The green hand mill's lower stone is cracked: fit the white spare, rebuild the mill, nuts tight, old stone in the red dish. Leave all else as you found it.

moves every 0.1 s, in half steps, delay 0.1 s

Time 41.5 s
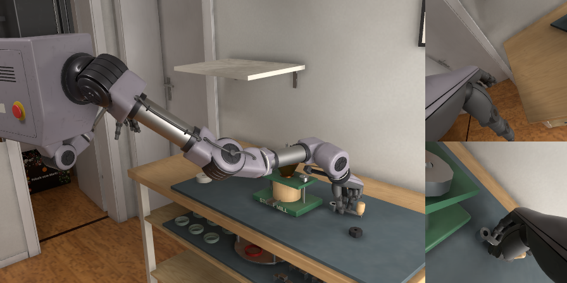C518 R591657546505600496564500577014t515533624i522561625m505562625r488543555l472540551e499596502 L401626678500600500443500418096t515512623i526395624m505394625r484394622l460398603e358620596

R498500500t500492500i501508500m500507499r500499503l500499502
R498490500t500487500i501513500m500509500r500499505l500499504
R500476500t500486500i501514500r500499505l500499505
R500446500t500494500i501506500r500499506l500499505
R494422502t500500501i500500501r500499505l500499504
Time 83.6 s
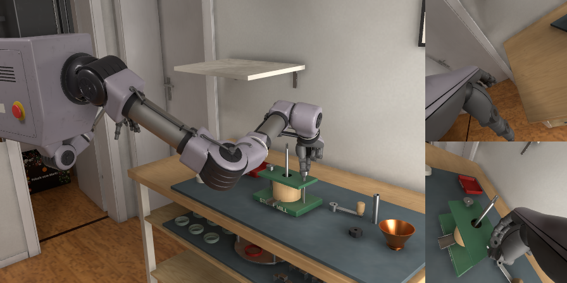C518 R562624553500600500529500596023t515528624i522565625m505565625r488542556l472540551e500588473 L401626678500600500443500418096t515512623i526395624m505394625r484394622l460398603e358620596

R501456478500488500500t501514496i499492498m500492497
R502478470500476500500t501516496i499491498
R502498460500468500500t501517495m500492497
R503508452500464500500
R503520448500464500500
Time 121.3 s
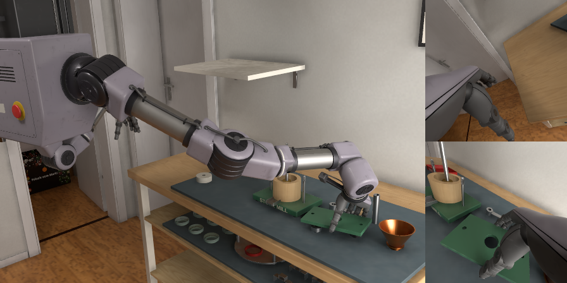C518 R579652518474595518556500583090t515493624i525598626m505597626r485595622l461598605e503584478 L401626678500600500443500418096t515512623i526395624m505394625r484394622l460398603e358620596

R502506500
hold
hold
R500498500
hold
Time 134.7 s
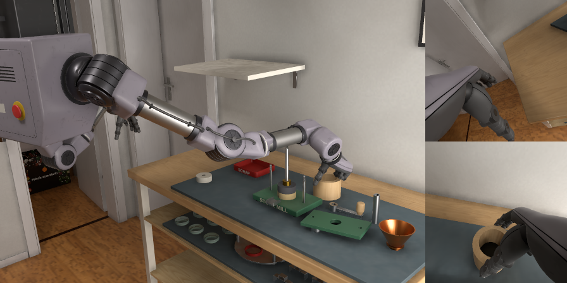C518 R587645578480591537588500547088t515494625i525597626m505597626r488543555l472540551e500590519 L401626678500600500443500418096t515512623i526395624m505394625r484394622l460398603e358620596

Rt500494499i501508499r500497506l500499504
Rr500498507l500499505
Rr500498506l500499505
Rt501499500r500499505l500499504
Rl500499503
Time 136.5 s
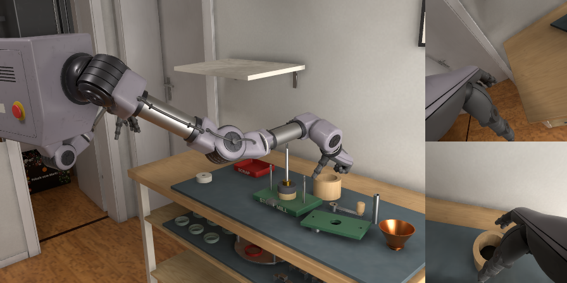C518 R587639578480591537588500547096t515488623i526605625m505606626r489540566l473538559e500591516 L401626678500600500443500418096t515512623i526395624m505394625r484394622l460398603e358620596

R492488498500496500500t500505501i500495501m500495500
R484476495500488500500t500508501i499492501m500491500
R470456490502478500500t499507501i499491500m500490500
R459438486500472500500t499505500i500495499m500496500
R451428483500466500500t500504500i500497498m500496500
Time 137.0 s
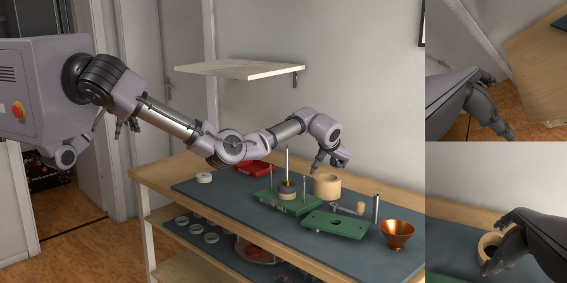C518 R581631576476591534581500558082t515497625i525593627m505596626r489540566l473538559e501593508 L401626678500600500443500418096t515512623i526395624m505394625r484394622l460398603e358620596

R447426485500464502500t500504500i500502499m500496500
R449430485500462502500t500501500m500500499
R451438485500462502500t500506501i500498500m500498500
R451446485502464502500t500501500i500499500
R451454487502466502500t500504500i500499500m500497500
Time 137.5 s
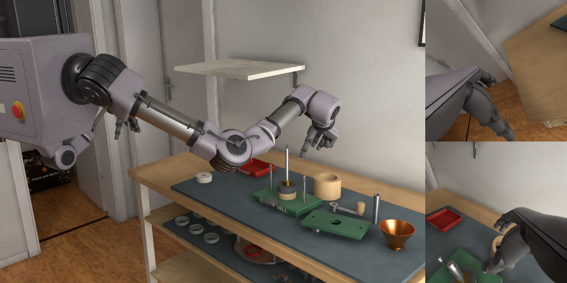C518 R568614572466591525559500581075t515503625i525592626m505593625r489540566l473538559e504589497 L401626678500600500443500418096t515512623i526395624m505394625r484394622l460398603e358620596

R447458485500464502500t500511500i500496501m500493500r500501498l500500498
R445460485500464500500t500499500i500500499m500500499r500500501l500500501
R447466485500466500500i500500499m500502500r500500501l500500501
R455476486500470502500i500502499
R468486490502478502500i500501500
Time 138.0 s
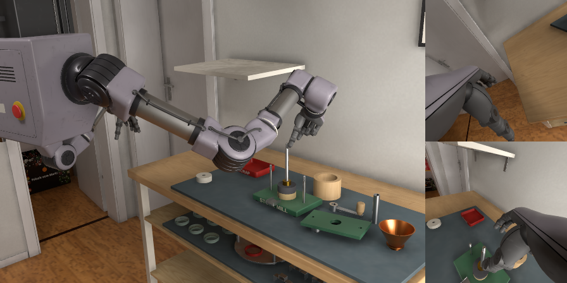C518 R554605568461591514533500594074t515503625i525592625m505592625r489540566l473538560e505585490 L401626677500600500443500418096t515512623i526395624m505394625r484394622l460398603e358620596

R480492495502486502500
R488494497
R494496500500496502500
hold
R500500500
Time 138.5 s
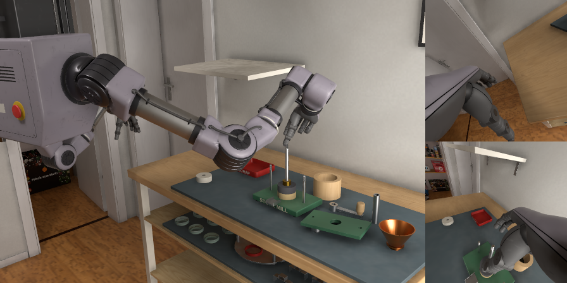C518 R551604567459590511526500597076t515502625i525592625m505592625r489540566l473538560e506585489 L401626678500600500443500418096t515512623i526395624m505394625r484394622l460398603e358620596

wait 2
R500512500
R500530500
R500558500
R500580502
R498596502
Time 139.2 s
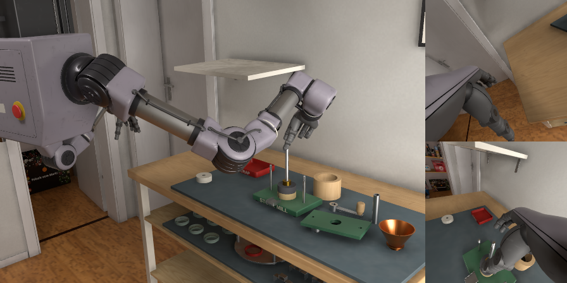C518 R551612567459590511526500597076t515502625i525592625m505593625r489540566l473538560e503588490 L401626678500600500443500418096t515512623i526395624m505394625r484394622l460398603e358620596

R498602502
R498602500
R500598502
R500580500
R500560500
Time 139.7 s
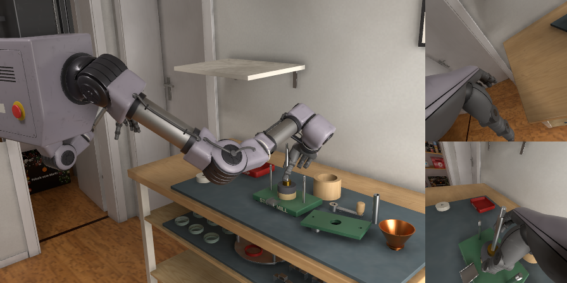C518 R551637567458590511526500597076t515502625i525592625m505593625r489540566l473538560e498596495 L401626678500600500443500418096t515512623i526395624m505394625r484394622l460398603e358620596

R500534500
R500520500
R500510500
R500506500
hold
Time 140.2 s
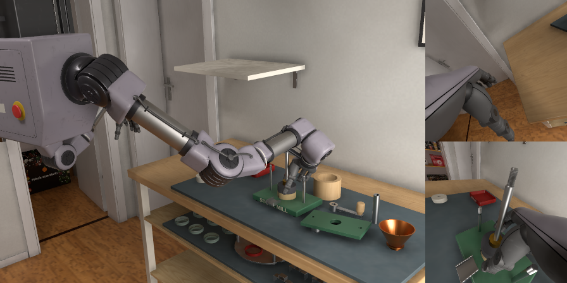C518 R551645567458590511526500597076t515502625i525592625m505593625r489540566l473538560e497598496 L401626678500600500443500418096t515512623i526395624m505394625r484394622l460398603e358620596

hold
hold
R502500498t500501499i500496500m500496500
R504500498498502498500t500505499i499492500m500493500
Rt500508500i499489500m500490500
R500500500t500510500i499489500m500489500
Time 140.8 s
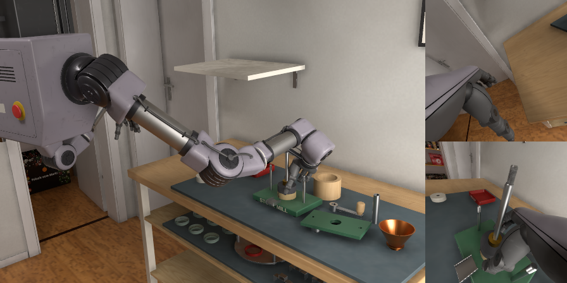C518 R551645567459591511527500596067t515505624i524587625m505588625r489540566l473538560e497598496 L401626678500600500443500418096t515512623i526395624m505394625r484394622l460398603e358620596

Rt500505500i499495500m500495500
Rt500504500i500500501m500495500
Ri500498500m500499500
Rt500511499i500494499m500495499r500500498l500500498
Rt501518498i499490499m500492498r500500497
Rt501520498i499490499m500491498l500500497
Rt501521497i499488499m500489498r500500497
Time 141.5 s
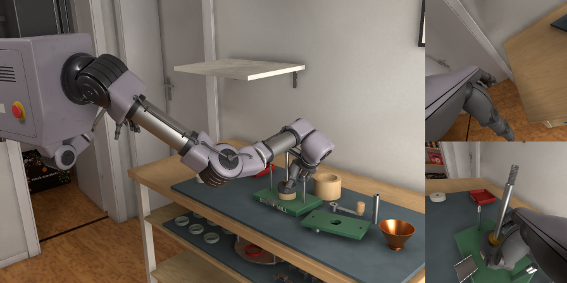C518 R551645567460591511527500596051t515513624i523580625m505578625r489540564l473538558e497598496 L401626678500600500443500418096t515512623i526395624m505394625r484394622l460398603e358620596

Rr500500497l500500498
Rl500500498
R500498500r500500497l500500498
R500486500
R500468500t502521497r500501497l500501498
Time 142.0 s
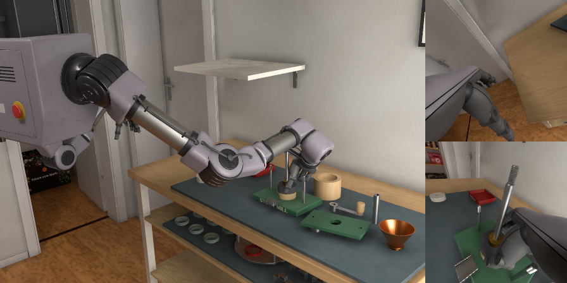C518 R551644567460591511527500596051t514513624i523579626m505578625r489540559l473538555e497598496 L401626678500600500443500418096t515512623i526395624m505394625r484394622l460398603e358620596

R502438500
R502412500
R502394500t503520497r500501498l500501498
R502392500
R502388500
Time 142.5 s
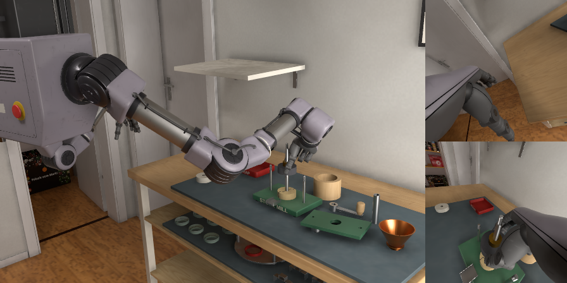C518 R551623567460591511527500596051t515513624i523579626m505578625r488542556l472539552e501592490 L401626678500600500443500418096t515512623i526395624m505394625r484394622l460398603e358620596

R500388500m500491498r500501499l500501499
R500388500
R498396502
R485424509
R467458518
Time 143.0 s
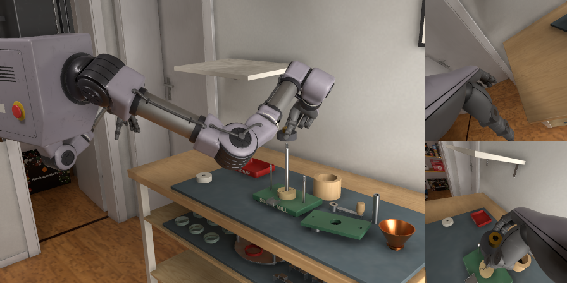C518 R551598567460591511527500596051t515513624i523579626m505578625r488543555l472540551e506584489 L401626678500600500443500418096t515512623i526395624m505394625r484394622l460398603e358620596

R446506527
R434540535
R426558540
R422562542
R422564544
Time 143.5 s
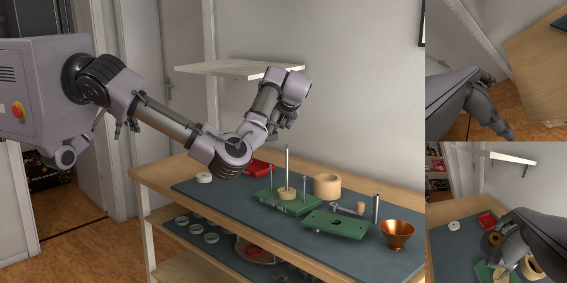C518 R533605576460591511527500596051t515513624i523579626m505578625r488543555l472540551e501592488 L401626678500600500443500418096t515512623i526395624m505394625r484394622l460398603e358620596

R422564544502502502500
R422562542
R422562542t501519497
R422564542
R424564542
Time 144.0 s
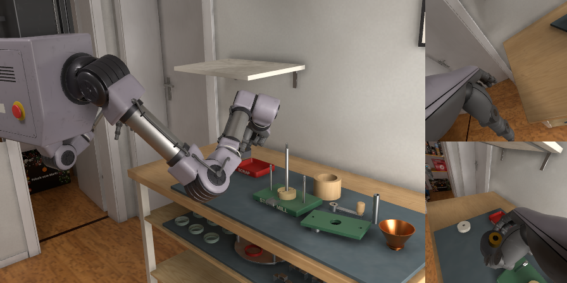C518 R513622587459590512528500596051t515513624i523579626m505578625r488543555l472540551e484610496 L401626678500600500443500418096t515512623i526395624m505394625r484394622l460398603e358620596

R436574535
R452586528
R475598515
R492602506i499490499
R500586498500502498500
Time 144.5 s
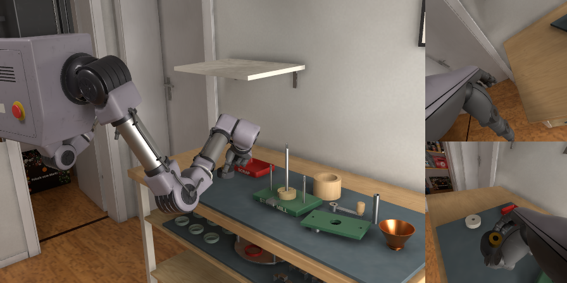C518 R502645593459590512527500596051t514513624i523579626m505578625r488543555l472540551e466621503 L401626678500600500443500418096t515512623i526395624m505394625r484394622l460398603e358620596

R502568498
R500542500
R502524500
R502510500
hold
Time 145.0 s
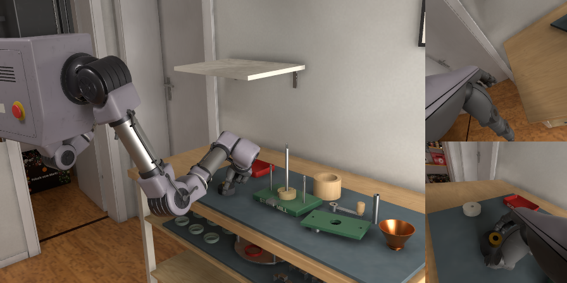C518 R502656593459591512528500596051t514513624i523579626m505578625r488543555l472540551e463622503 L401626678500600500443500418096t515512623i526395624m505394625r484394622l460398603e358620596

R500500500
Rt502518498
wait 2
Rt501509499i500495499m500496499
Rt499500500i500501500m500500501
Rt500499500m500501500
Ri500501500
Rt501500500i500501500m500502500
Rt500499500i500501500
R500498500t500496500i500505500m500506500r500500501
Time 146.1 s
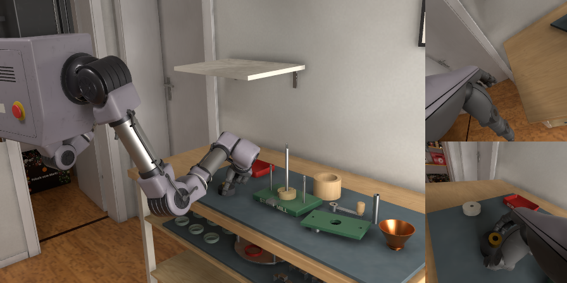C518 R502656593460591512528500596055t515510624i524581626m505579625r488543555l472540551e463622503 L401626678500600500443500418096t515512623i526395624m505394625r484394622l460398603e358620596

R500496500t500492500i501508500m500512500r500498505l500498504
R500486500t500491500i501510500m500514500r500498507l501497505
R502470500t500494500m500509500r500498508l501498506
R508438500t500498500m500503500l500499505
R516412499r500500503
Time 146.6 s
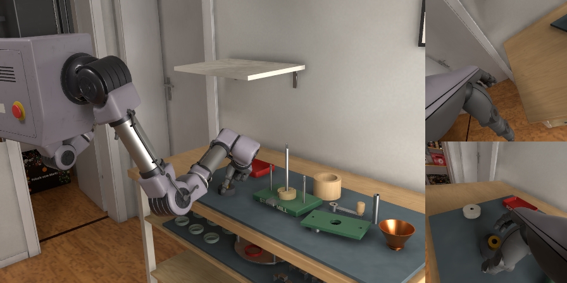C518 R503649593460591512528500596077t515501625i525592626m505593625r489540564l473538557e465622503 L401626678500600500443500418096t515512623i526395624m505394625r484394622l460398603e358620596

R540406494r500500502
R563410491500498500500
R579418490
R587420489
R585426482
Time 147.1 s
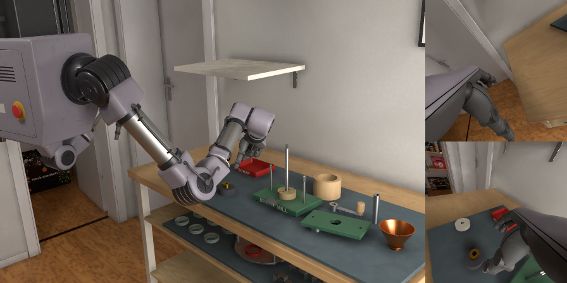C518 R519627591460591512528500596076t515501625i525592626m505593625r489540566l473537559e484611502 L401626678500600500443500418096t515512623i526395624m505394625r484394622l460398603e358620596

R585428474
R584432464500498500500
R583438452
R579446440
R572456430
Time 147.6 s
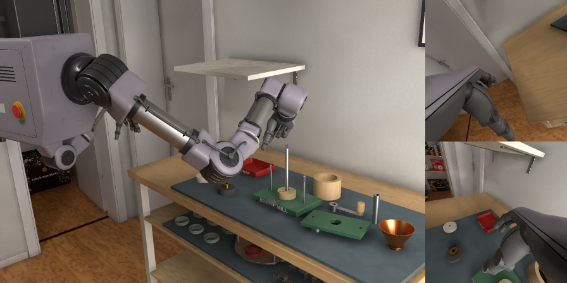C518 R538611582460591512527500596076t515501625i525592626m505593625r489540566l473537559e498598500 L401626678500600500443500418096t515512623i526395624m505394625r484394622l460398603e358620596

R558468433
R543478442
R526486463
R515494479
R507498488
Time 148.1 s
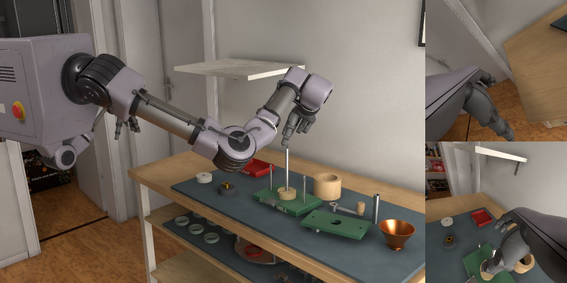C518 R550604568460591512527500596076t515501625i525592626m505593625r489540566l473537559e505586490 L401626677500600500443500418096t515512623i526395624m505394625r484394622l460398603e358620596

R504500494
hold
R500500500
hold
hold
R500514500
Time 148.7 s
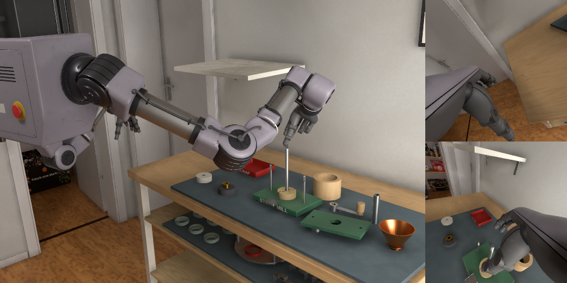C518 R551604567460591511527500596076t515501625i525592626m505593625r489540566l473537559e506585489 L401626678500600500443500418096t515512623i526395624m505394625r484394622l460398603e358620596

R500532500
R500562500
R500588500
R498606502
R498612502
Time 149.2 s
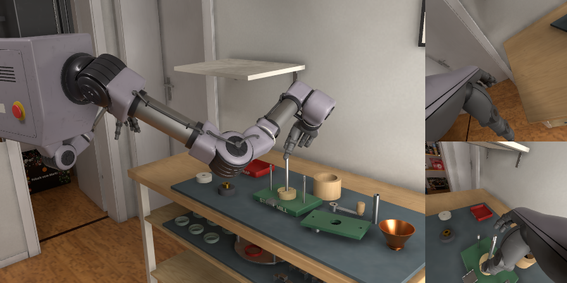C518 R551621567459591511527500596076t515501625i525592626m505593625r489540566l473537559e502591490 L401626678500600500443500418096t515512623i526395624m505394625r484394622l460398603e358620596

R500610500
R500610500
R500592500
R498572502
R500544500
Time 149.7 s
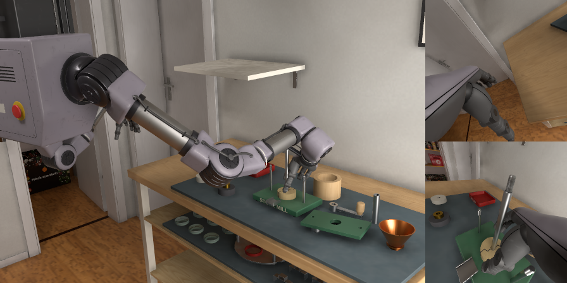C518 R551646567459591512527500596076t515501625i525592626m505593625r489540566l473537559e497598497 L401626678500600500443500418096t515512623i526395624m505394625r484394622l460398603e358620596

R502524500
R502512500
R500506500
hold
hold
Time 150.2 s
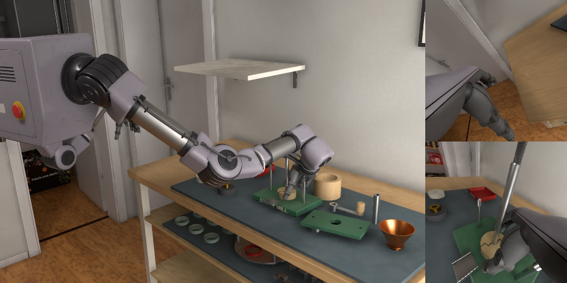C518 R551650567460591512527500596076t515501625i525592626m505593625r489540566l473537559e496599498 L401626678500600500443500418096t515512623i526395624m505394625r484394622l460398603e358620596

hold
Rt500503500i500498500m500497500
Rt500506500i499495500m500493500
Rt500509500i499491500m500490500
Rt500511500i499490500m500489500
Rt500501500i500499500m500499500
Rt501505500i500499500m500497500r500500499
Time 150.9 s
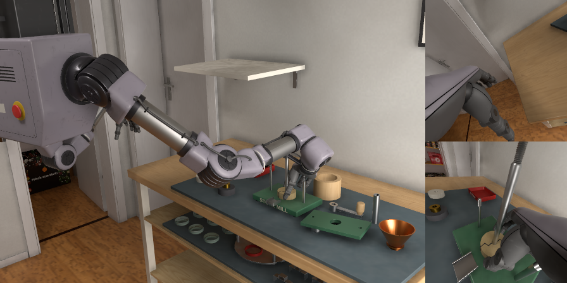C518 R551649567460591511527500596059t515510625i524583626m505583626r489540566l473537559e496599498 L401626678500600500443500418096t515512623i526395624m505394625r484394622l460398603e358620596

Rt501513499i500495500m500494499r500500497l500500498
Rt501521497i499489499m500489498
Rt501520497m500491498r500500497l500500497
Rt501521496i499489498m500489497r500500497
Rm500488498l500500498
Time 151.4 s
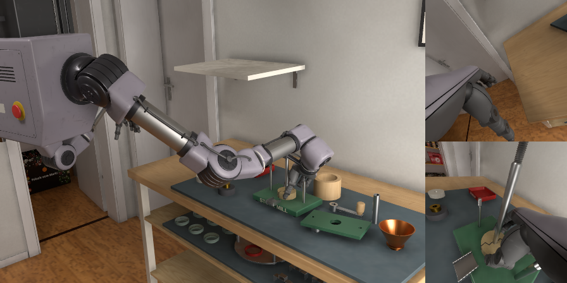C518 R551650567460591511527500596050t515514624i523580625m505579625r489540561l473537556e496599498 L401626677500600500443500418096t515512623i526395624m505394625r484394622l460398603e358620596

R502500500r500500497l500500498
R502492498500498500500m500489498r500501497l500500498
R500478498
R500452500r500501498l500501498
R502424500
R502402500i499491499r500501498l500501498
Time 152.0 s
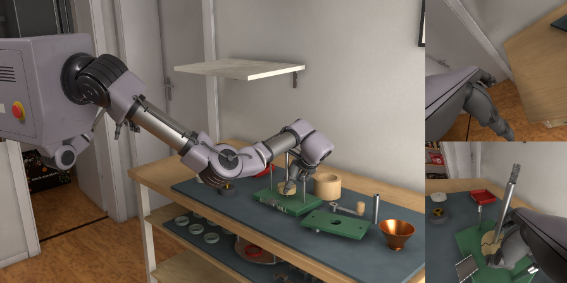C518 R551641567460591511526500597050t515514624i523579625m505579625r488541557l473538553e498597495 L401626678500600500443500418096t515512623i526395624m505394625r484394622l460398603e358620596

R502390500
R502384500
R502384500500500502500r500501499l500501499
R502388500
R502388500
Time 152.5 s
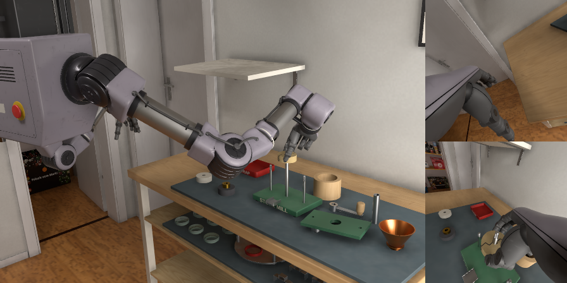C518 R551615567460591511526500597050t515514624i523580625m505579625r488543556l472539551e503590490 L401626678500600500443500418096t515512623i526395624m505394625r484394622l460398603e358620596

R499402510500502500500
R493426528500504500500
R485462553500510502500
R478502577500514502500
R473532593500518500500
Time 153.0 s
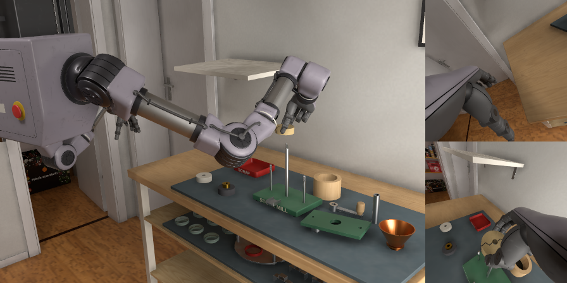C518 R549597574460591513531500595050t515514624i523580625m505579625r488543555l472540551e506585494 L401626677500600500443500418096t515512623i526395624m505394625r484394622l460398603e358620596

R471544599500518500500
R473550597500518500500
R475554593500518498500t503521497l500501500
R475562589500518498500
R475566585500518498500
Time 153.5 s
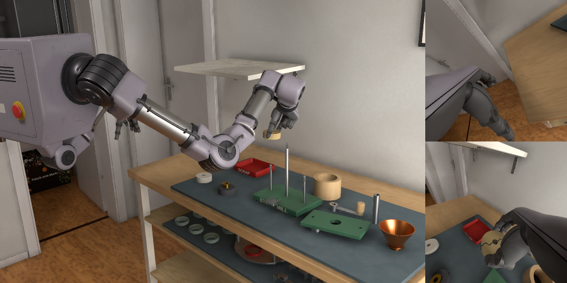C518 R542611601463591519547501588050t515514624i523580625m505579625r488543555l472540551e493599520 L401626678500600500443500418096t515512623i526395624m505394625r484394622l460398603e358620596

R476570583500516500500
R478572579500516500500t502520497
R478576581500516498500
R478576581500516498500
R476576581500516498500t501519497i499492499m500490497
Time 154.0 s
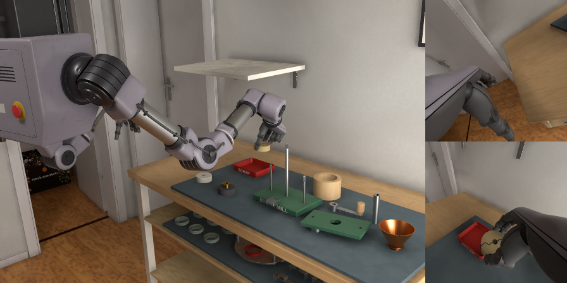C518 R535629622465591524559501581050t516514624i523580625m505579625r488543555l472540551e479603537 L401626678500600500443500418096t515512623i526395624m505394625r484394622l460398603e358620596

R478574579500516498500
R480566569500514498500m500490498
R485556557500512498500
R490538540500510498500
R495524524
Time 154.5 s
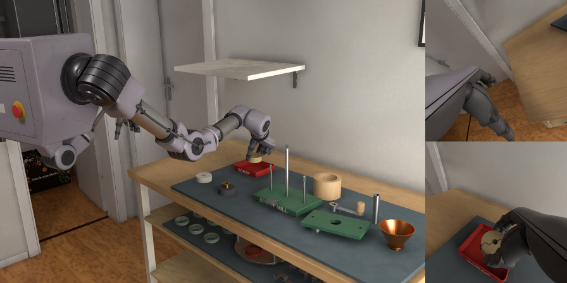C518 R531645639469591528568501574050t515514624i523580625m505579625r488543555l472540551e472599550 L401626678500600500443500418096t515512623i526395624m505394625r484394622l460398603e358620596

R497514512
R502508506500502500500
R502502502
hold
hold
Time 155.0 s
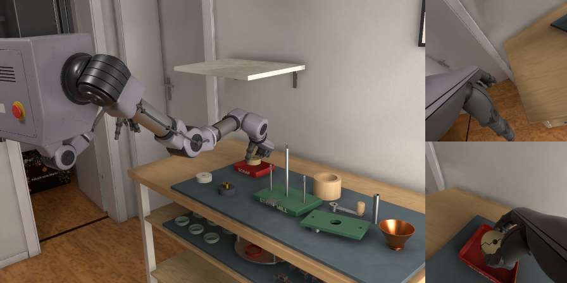C518 R530647641469591529569501572050t515514624i523580625m505579625r488543555l472540551e471598552 L401626678500600500443500418096t515512623i526395624m505394625r484394622l460398603e358620596

R500510500500500498500
R500522502498500496500
R498532502496500496500
R500532504496500496500
R500526502496500496500
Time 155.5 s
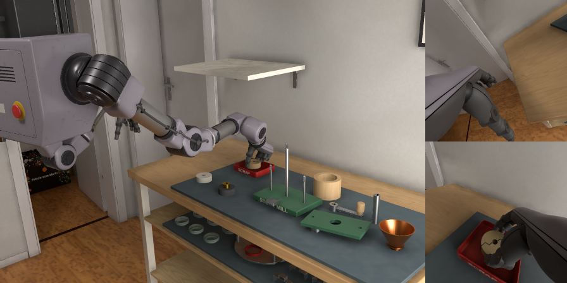C518 R530652641471592527569500572050t515514624i523580625m505579625r488543555l472540551e471598552 L401626678500600500443500418096t515512623i526395624m505394625r484394622l460398603e358620596

R500516502
R500508500
R502504500
hold
hold
hold
